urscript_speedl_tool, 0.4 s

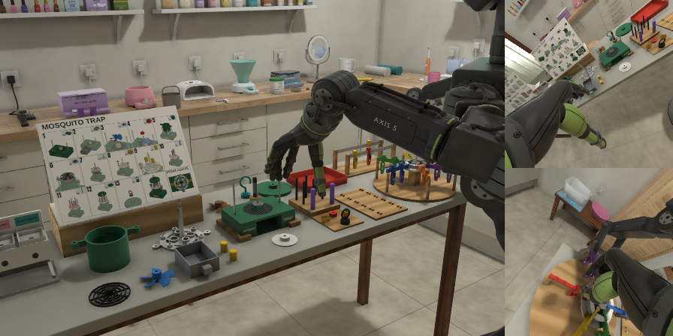R 661 532 1630, -1 100 4, 46 4 -89, 12, tips 16 27 124, 15 66 126, 7 43 74, -10 40 66, -22 39 59. L 91 335 867, 0 100 0, 56 0 -83, 96, tips 15 12 123, 21 -106 124, 4 -106 125, -13 -107 122, -28 -104 102. Base. Camera 646, -1 33 94, 100 2 0

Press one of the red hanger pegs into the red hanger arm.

speedl(in_tool([-0.007, -0.025, -0.058, -0.01, 0.00, 0.28]), a=5) # right
rq_move(232) # right
set_thumb([-0.002, 0.003, 0.002]) # right
set_index([0.000, 0.000, 0.000]) # right
set_middle([0.000, 0.000, 0.000]) # right
set_ring([0.000, 0.000, 0.000]) # right
set_little([0.000, 0.000, 0.000]) # right
speedl(in_tool([0.003, -0.004, -0.001, 0.00, 0.00, 0.00]), a=5) # left
rq_move(0) # left
set_thumb([0.000, 0.000, 0.000]) # left
set_index([0.000, 0.000, 0.000]) # left
set_middle([0.000, 0.000, 0.000]) # left
set_ring([0.000, 0.000, 0.000]) # left
set_little([0.000, 0.000, 0.000]) # left
set_base([0.000, 0.000, 0.000])
